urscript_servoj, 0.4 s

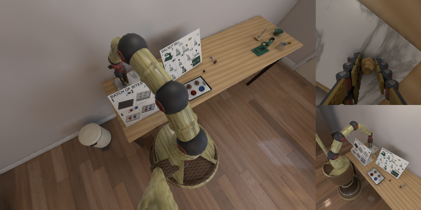R joints -13 44 24 70 0 41 147, 704 151 40, 1 0 -100, -72 70 -1, 24. Torso joints 264. Base. Camera 34 168 931, 36 -18 -91, -44 -90 0
servoj([-0.2203, 0.7596, 0.4240, 1.2301, -0.0053, 0.7165, 2.5664])
rq_move(208)
set_torso([0.264])
set_base([0.000, 0.000, 0.0000])

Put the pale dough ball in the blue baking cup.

servoj([-0.2198, 0.7510, 0.4216, 1.2340, -0.0057, 0.7244, 2.5662])
set_base([0.000, 0.000, -0.0001])
